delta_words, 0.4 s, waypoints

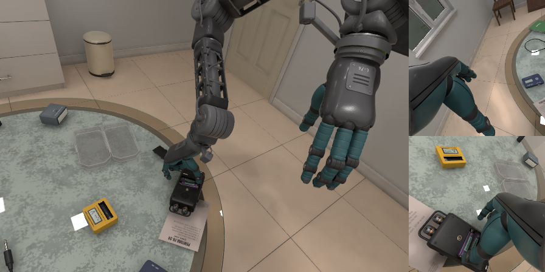R 30 566 435, 27 96 -7, -93 27 23, 51, tips 15 2 125, 15 92 125, 6 44 74, -10 40 66. L 203 241 267, -1 100 1, 23 0 97, 96, tips 15 12 123, 21 -106 124, 4 -106 125, -13 -107 122. Camera 620, 11 67 74, 99 -16 0

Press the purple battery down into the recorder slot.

R left 11 up 2 away 5 tipaway 1 cw 1 tipleft 6 open 1t501500500i501501500m500500500r500500500
